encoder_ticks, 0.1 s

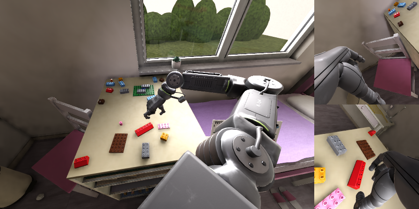R joints 103 93 -104 128 113 -61 -42, 361 -282 901, 0 0 -100, 33 94 0, 33, tips 13 8 92, 13 71 93, 5 37 62, -8 34 55, -18 33 50. L joints 134 60 -107 102 104 -72 19, 510 249 1121, 0 0 -100, -92 39 0, 61, tips 13 11 103, 13 -89 104, 5 -36 63, -8 -34 56, -18 -33 50. Torso joints 621. Base. Head -44 43. Camera 112 -58 1297, 53 -51 -68, -69 -72 0
3224,3109,870,3501,3334,1355,1568,33,13,8,92,13,71,93,5,37,62,-8,34,55,-18,33,50,3578,2735,833,3206,3227,1229,2267,61,13,11,103,13,-89,104,5,-36,63,-8,-34,56,-18,-33,50,621,0,0,2048,1550,2537

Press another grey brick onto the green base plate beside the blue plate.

3210,3048,873,3475,3417,1291,1390,33,12,8,92,13,70,92,5,37,62,-8,34,55,-18,33,49,3578,2735,833,3206,3228,1229,2267,61,13,10,103,14,-89,104,5,-37,63,-9,-34,56,-18,-33,51,621,0,0,2048,1550,2537
